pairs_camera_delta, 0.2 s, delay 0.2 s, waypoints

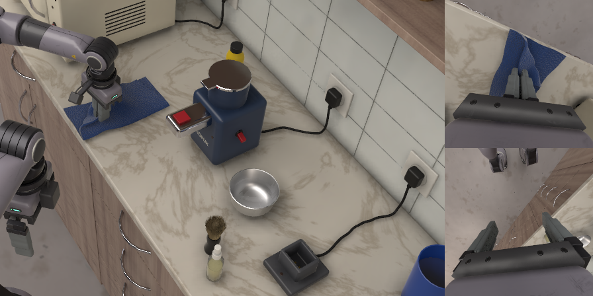R -316 129 1154, -9 65 76, 19 -74 65, 94. L -299 -86 1686, -14 60 79, -69 -63 35, 8. Camera 1277, 9 -65 -76

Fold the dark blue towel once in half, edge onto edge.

R: position x=+0 y=-1 z=+0 | L: position x=-5 y=-5 z=-2 rotation rx=-0.5 ry=-3.3 rz=-4.5 grip=-2
